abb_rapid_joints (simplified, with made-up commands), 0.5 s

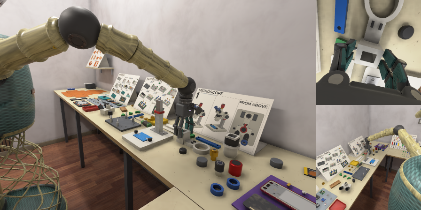R joints 114 38 35 69 -54 -63 -93, 901 -456 57, 0 1 -100, -96 -27 -1, 68. Torso joints 553. Base. Camera 461 -1110 393, 40 88 -25, 91 -41 2
MoveAbsJ [114.3,38.2,34.8,69.4,-54.5,-62.9,-92.6], v10, fine, tool0;
g_MoveTo 67.6;
Set_torso [552.8];
Set_base [0.0,0.0,0.0];

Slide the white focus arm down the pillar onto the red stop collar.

MoveAbsJ [115.5,38.4,34.5,70.0,-54.3,-63.4,-92.0], v10, fine, tool0;
g_MoveTo 39.6;
